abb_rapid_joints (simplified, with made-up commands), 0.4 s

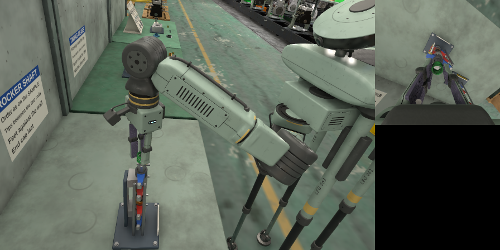R joints -50 112 69 76 -109 -115 128, 747 71 286, 0 0 -100, -29 96 0, 24. Torso joints 606. Base. Camera 833 528 689, -33 -77 -55, -94 31 13
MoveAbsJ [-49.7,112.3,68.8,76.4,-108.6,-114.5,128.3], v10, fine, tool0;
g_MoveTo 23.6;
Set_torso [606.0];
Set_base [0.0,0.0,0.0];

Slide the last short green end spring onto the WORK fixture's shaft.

MoveAbsJ [-50.1,111.5,69.0,77.5,-108.2,-114.0,127.9], v30, fine, tool0;
g_MoveTo 0.0;
